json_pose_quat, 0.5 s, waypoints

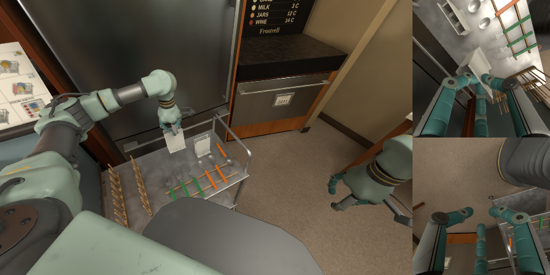R 402 -289 440, 0 0 -100, 0 100 0, 34, tips 0 -25 146, 22 12 146, -21 12 147. L 505 331 411, 0 0 -100, -68 -73 0, 2, tips 0 8 146, 8 -6 144, -7 -5 145. Base. Head 20 48. Camera 100 27 915, 63 23 -74, 34 -94 0
{"right": {"position": [0.402, -0.289, 0.440], "rotation": [0.001, -0.002, 1.000, 0.002], "gripper": 0.034, "thumb": [0.000, -0.025, 0.146], "index": [0.022, 0.012, 0.146], "middle": [-0.021, 0.012, 0.147]}, "left": {"position": [0.505, 0.331, 0.411], "rotation": [0.000, -0.930, 0.368, 0.001], "gripper": 0.002, "thumb": [0.000, 0.008, 0.146], "index": [0.008, -0.006, 0.144], "middle": [-0.007, -0.005, 0.145]}, "base": [0.000, 0.000, 0.000], "head": [0.349, 0.836]}

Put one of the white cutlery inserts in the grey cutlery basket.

{"right": {"index": [0.022, 0.013, 0.147], "middle": [-0.022, 0.012, 0.147]}, "left": {"position": [0.442, 0.388, 0.450], "rotation": [0.000, -0.957, 0.289, 0.002], "gripper": 0.000, "thumb": [0.000, -0.007, 0.137], "index": [0.007, 0.004, 0.140], "middle": [-0.004, 0.006, 0.140]}}
